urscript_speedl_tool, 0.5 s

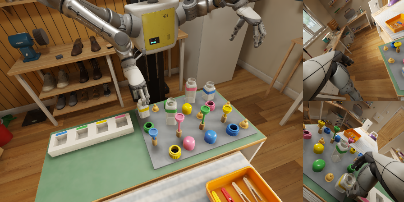R -86 453 538, 0 100 0, 38 0 -92, 65, tips 12 10 134, 26 91 135, 7 92 135, -11 44 71. L 414 317 738, 0 100 0, -67 0 74, 104, tips 9 10 133, 25 -112 135, 7 -113 135, -11 -113 131. Base. Camera 1413, -6 66 74, 100 9 0

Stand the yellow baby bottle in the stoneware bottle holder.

speedl(in_tool([-0.005, 0.002, 0.086, 0.01, -0.01, 0.01]), a=5) # right
rq_move(147) # right
set_thumb([0.004, 0.024, 0.000]) # right
set_index([0.000, -0.025, 0.000]) # right
set_middle([0.000, -0.024, 0.000]) # right
set_ring([0.000, 0.000, 0.000]) # right
speedl(in_tool([0.000, 0.001, 0.000, 0.00, 0.00, 0.00]), a=5) # left
rq_move(0) # left
set_thumb([0.000, 0.000, 0.000]) # left
set_index([0.000, 0.000, 0.000]) # left
set_middle([0.000, 0.000, 0.000]) # left
set_ring([0.000, 0.000, 0.000]) # left
set_base([0.000, 0.000, 0.000])
